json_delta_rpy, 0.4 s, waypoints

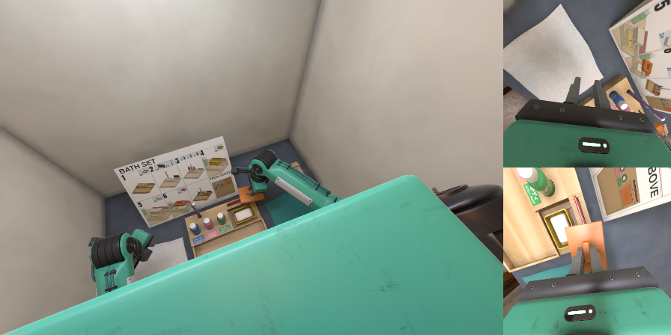R 471 -163 120, 3 21 -98, 99 -13 0, 13. L 375 255 158, 21 0 -98, 70 -69 15, 26. Base. Head -21 57. Camera 117 -26 889, 51 -20 -84, -36 -93 0

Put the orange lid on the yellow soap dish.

{"right": {"position": {"x": -52.9, "y": 50.0, "z": -26.0}, "rotation": {"roll": 0.3, "pitch": 0.3, "yaw": 9.0}, "grip": 0.00}, "left": {"position": {"x": -0.1, "y": 0.2, "z": 0.0}}}
